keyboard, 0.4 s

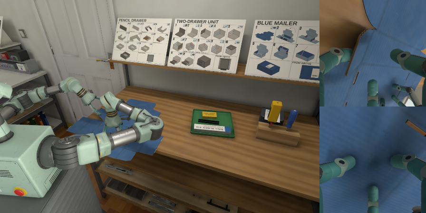R -287 721 836, -1 100 -2, -39 -2 -92, 59, tips 0 -37 146, 34 19 146, -32 19 146. L -418 669 1037, 55 83 3, 69 -48 54, 60, tips 0 38 146, 34 -20 147, -33 -19 146. Base. Camera 738, -2 53 84, 100 4 0

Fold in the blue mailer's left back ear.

R> thumb 0 -1 0 index -1 0 1 L> d54 r7 s22 x1
